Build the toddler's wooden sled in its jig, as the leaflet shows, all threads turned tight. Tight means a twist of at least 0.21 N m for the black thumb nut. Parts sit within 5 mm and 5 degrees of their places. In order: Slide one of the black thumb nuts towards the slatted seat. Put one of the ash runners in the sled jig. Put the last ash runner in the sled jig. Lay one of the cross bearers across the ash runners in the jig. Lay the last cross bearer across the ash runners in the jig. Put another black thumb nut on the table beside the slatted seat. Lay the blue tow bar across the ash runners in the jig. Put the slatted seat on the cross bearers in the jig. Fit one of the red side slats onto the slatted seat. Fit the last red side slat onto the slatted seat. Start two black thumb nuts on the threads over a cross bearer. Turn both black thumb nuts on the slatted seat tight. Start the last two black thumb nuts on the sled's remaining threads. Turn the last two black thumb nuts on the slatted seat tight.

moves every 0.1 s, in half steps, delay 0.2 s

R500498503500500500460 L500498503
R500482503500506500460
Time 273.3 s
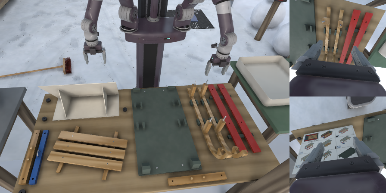C549 R432681476500600500599500511094e455572517 L610687463499600500599501510094e592583511

R500458503500514500460
R500444503500518500500
R500442503500520500500
R502456501500514500486
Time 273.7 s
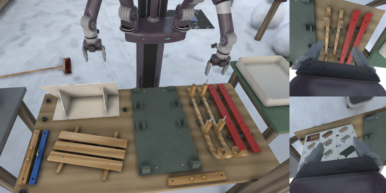C549 R432674477500600500600500502065e458569521 L610687463499600501599501510094e592583511

R502480501500506500500
hold
hold
hold
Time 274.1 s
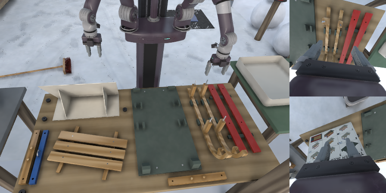C549 R432668476500600500600500496051e459567523 L610687463499600501599501510094e592583511

R500498503
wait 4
R500498503
R499496504
hold
hold
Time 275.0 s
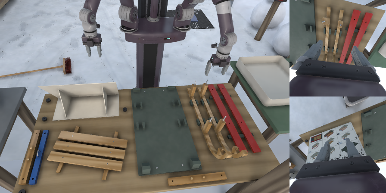C549 R432668477500600500600500496051e459567523 L610687463499600501599501510094e592583511

hold
B503496505
B509486516
B518474531
B526463545
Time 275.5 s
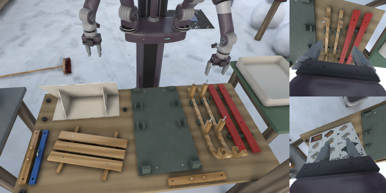C549 R432667475500600500600500497051e458567520 L611687464499600500599501511094e591583510

B531456554
B533453557
B532455555
B528462548
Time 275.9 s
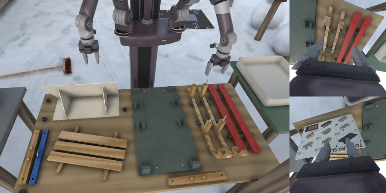C549 R431668450500600500599500510051e451567497 L610687463499600500597501525094e584583507

B520472535
B511484519
hold
hold
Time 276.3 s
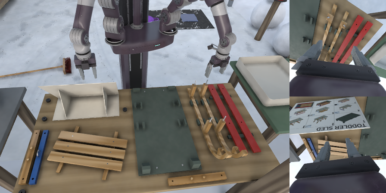C549 R434668426500600501597500523051e448567479 L609687462499600501593500537094e579582504

hold
hold
hold
hold
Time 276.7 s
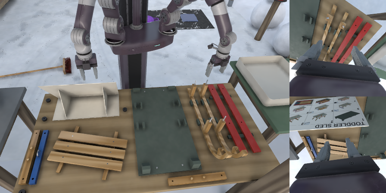C549 R435667428500600500597500523051e448567479 L610687463499600500593501537094e579582504

hold
hold
hold
hold
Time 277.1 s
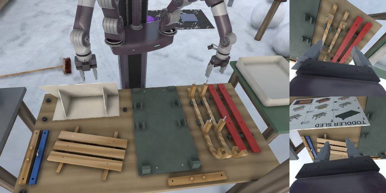C549 R434668427500600500597500523051e448567479 L610687462499600500593500537094e579583503

L477508497498504499460
L451518491497508498460
L423528487495512496472
L406534486492516497500
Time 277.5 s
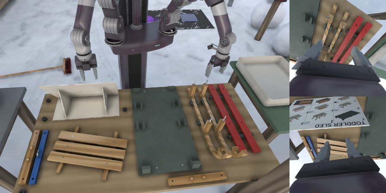C549 R434668427500600500597500523051e448567479 L607688462500600500594500535064e577582502

L397538485491518495500
L397538482490520497500
L397540482490522497500
L397540482490522500500
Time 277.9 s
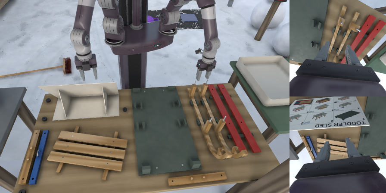C549 R434668427500600500597500523051e448567479 L587696458503600495597498524051e567583498

L396540483490522500500
L396538483489522501500
L396538483487524500500
L396538483489524501500
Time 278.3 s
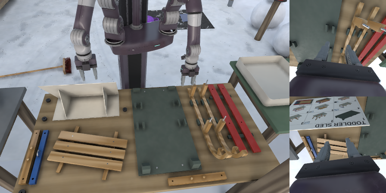C549 R434668427500600500597500523051e448567479 L565705454504599488600497509051e555586493

L391540482488524503500
L393538484486524504500
L390538484488524503500
Re500498500 L389540486488524503500e431544491
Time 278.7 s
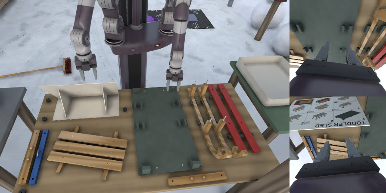C549 R434668427500600500597500523051e448567479 L544713450500598479600498491051e543593488

L387540484488524503500
L387538484489524504500
L387536484491524505500
L387536484491524505500
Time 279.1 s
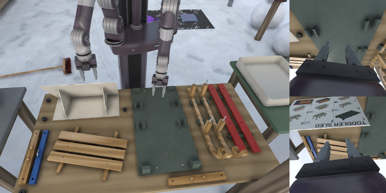C549 R434668427500600500597500523051e448567479 L522722447495596472597498475051e529602485

L392536485491522505500
L392538485489522507500
L392538485489520507500
L394536485491520505500
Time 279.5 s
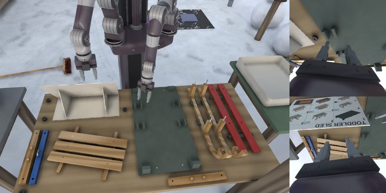C549 R434668427500600500597500523051e448567479 L499730443487594468591499459051e516613485

L408532488493516505500
L421530490495514506500
L447522493
L471516498498504503500
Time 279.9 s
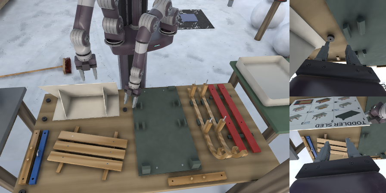C549 R434668427500600500597500523051e448567479 L478739440479591465585499448051e506624486

L487508500
hold
L500498503
hold
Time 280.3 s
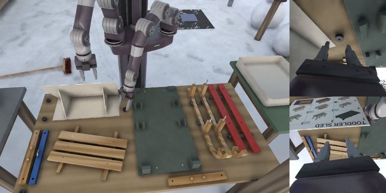C549 R434668427500600500597500523051e448567479 L472742439477591465584500445051e504628486

hold
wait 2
L502496504
hold
hold
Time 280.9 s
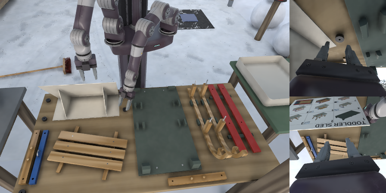C549 R434668427500600500597500523051e448567479 L472742439477591464584500445051e504627486

L502498501
hold
L503508502
L508526503501500498500
L508536503
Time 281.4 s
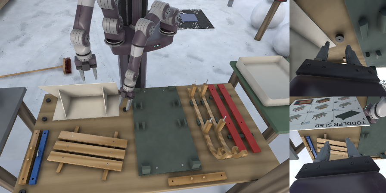C549 R434668427500600500597500523051e448567479 L472742439477591464584500445051e504628486

L504532501
L503520502
hold
hold
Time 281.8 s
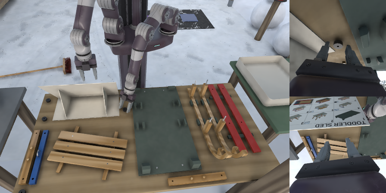C549 R434668427500600500597500523051e448567479 L473749439477591465584500445051e504634485

hold
L502498501500500500460
L502498501500500500460
L502498501500500500469
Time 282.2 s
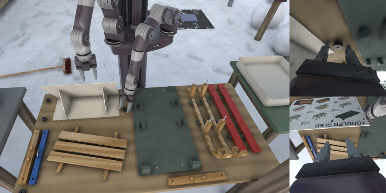C549 R434668427500600500597500523051e448567479 L473749439477591465584500445031e504634485

hold
L501494496
L502484481
L502480456498500499500
L502482427497500498500
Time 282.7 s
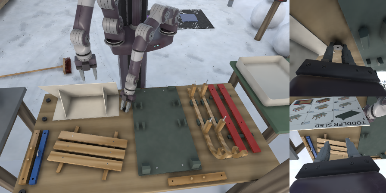C549 R434668427500600500597500523051e448567479 L473749438477591465584500445029e504634485

L505488410497498498500
L508490404
L506496415499500504500
L502504433
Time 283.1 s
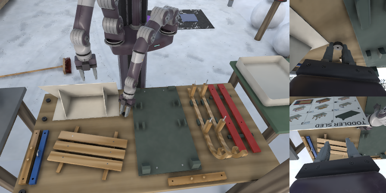C549 R434668427500600500597500523051e448567479 L473746425479591464584498446029e507637481

L502510456
L501514483499500502500
L501510498
L500504503
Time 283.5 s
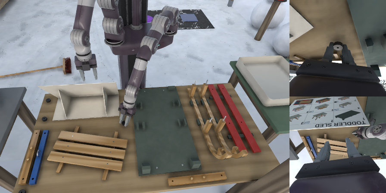C549 R434668427500600500597500523051e448567479 L474748409477591465584500445029e511652478

hold
hold
hold
L502498501500500500510
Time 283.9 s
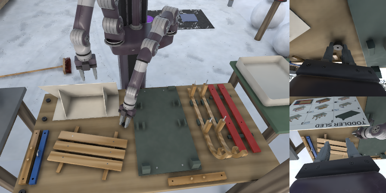C549 R434668427500600500597500523051e448567479 L474749409477591464584500445029e511653478

L503498502500500500509
hold
hold
L500484503
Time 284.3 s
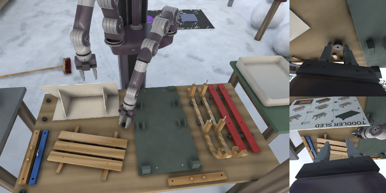C549 R434668427500600500597500523051e448567479 L474749409477591465584500445038e511653478

L503462505
L517440514
L539426528502500497500
L557422540505498494526
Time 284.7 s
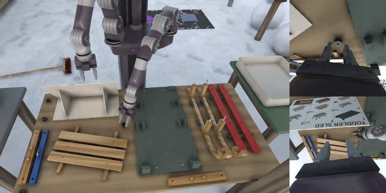C549 R434668427500600500597500523051e448567479 L474744410477590464584500445038e511648478

L570428550508496493500
L578436557509496492500
L582442558509496492500
L582448558510496490500
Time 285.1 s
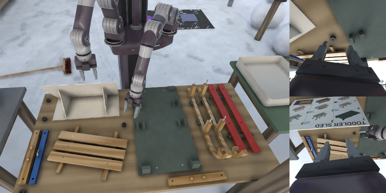C549 R434668427500600500597500523051e448567479 L489727420482593467585498447064e517620479

L585450560512494492500
L585450560512494492500
L585450560513496490500
L585450560513496490500
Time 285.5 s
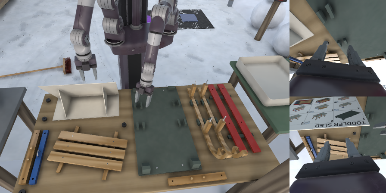C549 R434668427500600500597500523051e448567479 L506716431488595473587497450064e525603484

L585450563515494491500
L584450562515494491500
L585448560513496493500
L585448560513496493500
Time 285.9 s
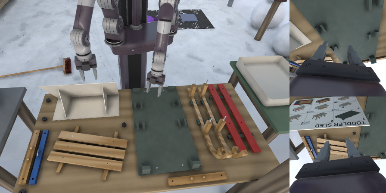C549 R434668427500600500597500523051e448567479 L523706444494598481588496453064e534590491

L587450561515494494500
L584450562515494494500
L582448560514496496500
L582450560512496494500
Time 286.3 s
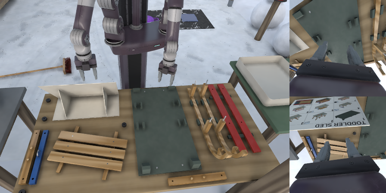C549 R434668427500600500597500523051e448567479 L540695456498599490590498456064e543580501

L581450559512496494500
L570456550511496496500
L554466541508498499500
L536478529506498499500
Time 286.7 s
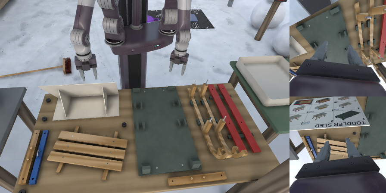C549 R434668427500600500597500523051e448567479 L556685467500600497591499458064e550572511

L517488514
hold
hold
hold
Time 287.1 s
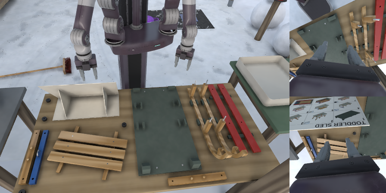C549 R434668427500600500597500523051e448567479 L561682471500600499591500459064e552570514

B501501503
B503502510
B506505522
B509508534
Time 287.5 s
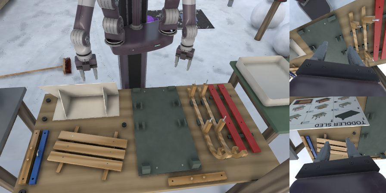C549 R435668426500600500597500524051e448567479 L561682471500600500591500459064e552570514

B512511545
B515512554
B517514563
B518517570
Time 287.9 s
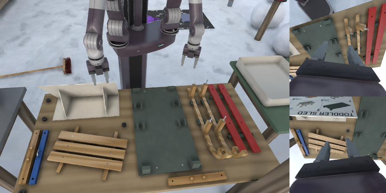C549 R453668418500600500594500534051e459567473 L574682476500600500595500469064e559570517

B519518573
B520518577
B521519580
B521519579
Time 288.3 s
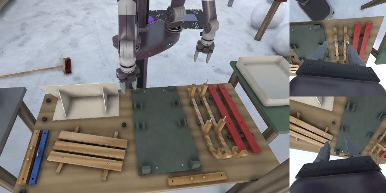C549 R496668407500600500583500555051e490567460 L599682492500600500600500493064e576570529

B520518577
B519517572
L496498505 B518516567
B516514559
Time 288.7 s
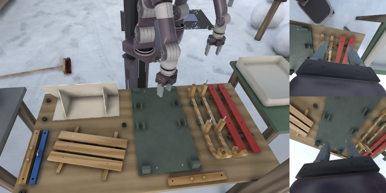C549 R533668405500600500570500571051e513567457 L617682510500600500599500513064e585570540

B513512551
B511510540
B508507531
B505504519
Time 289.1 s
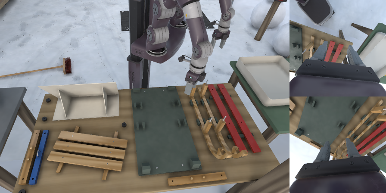C549 R566668411500600500556500583051e541567459 L630682529500600500595500531064e594570555

hold
hold
R498502499 B500500500
R508516496500508500500
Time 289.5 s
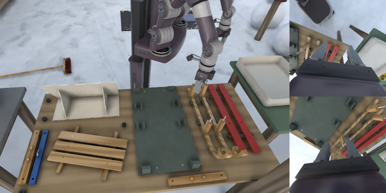C549 R572668413500600500553500585051e545567459 L631682532500600500594500534064e595570557

R523536493500516500500
R536558487500528500500
R543572481498538499500
R547580479498546499500
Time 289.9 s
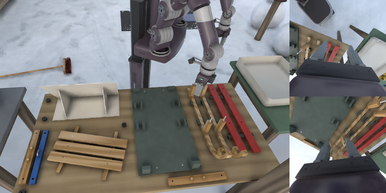C549 R576675411499600501563500578051e550571454 L631682532500600500594500534064e595570557

R549584477498550499500
R547584479498552499500
R548582482498552499500
R549582480497550498500
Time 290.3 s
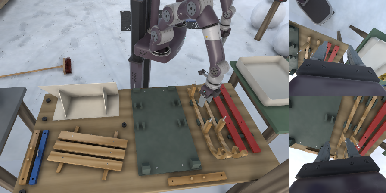C549 R585691406499600501583500555051e558580446 L631682532501600500594500534064e595570557

R547580479497546498500
R541572481498538499500
R532558485498528499500
R519540492498518499500
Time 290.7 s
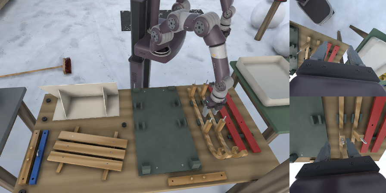C549 R595708402499600500597501523051e567596438 L631682532501600500594500534064e595570557

R510524497
hold
R500500503
R499498502498500499500
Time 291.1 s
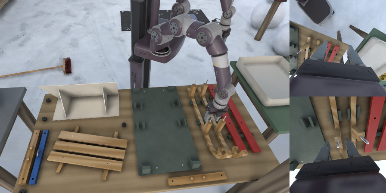C549 R599717400499600500599501512051e572605434 L631682532500600500594500534064e595570557

hold
hold
R499512502501502498500
R499530502
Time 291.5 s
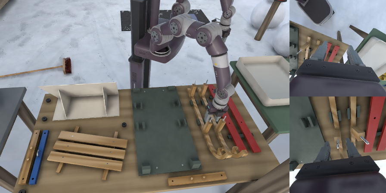C549 R599717400500600500599501512051e572605434 L631682532500600500594500534064e595570557

R499540502
R502540501
R500532503
R499522502
